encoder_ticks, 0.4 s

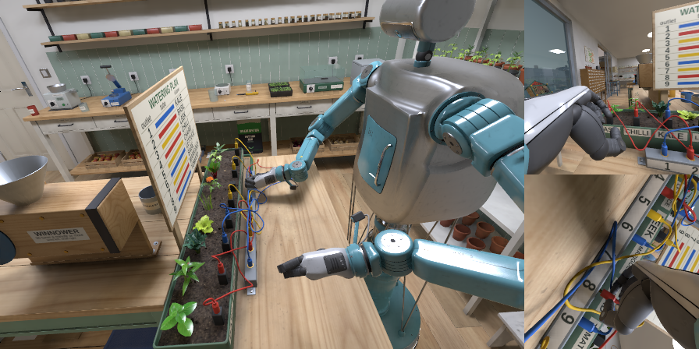R joints 37 29 -75 94 -41 -71 17, 545 -204 61, 65 -72 -24, 74 67 -1, 5, tips 17 33 106, 18 61 108, 6 45 72. L joints -28 70 -1 130 -28 -35 133, 443 334 170, 63 -43 -65, -76 -50 -41, 12, tips 17 -28 106, 17 -66 108, 6 -44 74. Torso joints 380. Base. Camera 481 696 652, 1 -84 -54, -100 3 -7
2474,2384,1199,3115,1581,1236,2239,5,17,33,106,18,61,108,6,45,72,1727,2842,2040,3524,1728,1652,3565,12,17,-28,106,17,-66,108,6,-44,74,380,0,0,2048

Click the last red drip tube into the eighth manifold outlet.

2488,2389,1191,3133,1596,1223,2230,11,18,30,106,17,67,108,6,44,74,1728,2841,2038,3523,1727,1653,3564,12,17,-27,106,17,-66,108,6,-44,73,380,0,0,2048
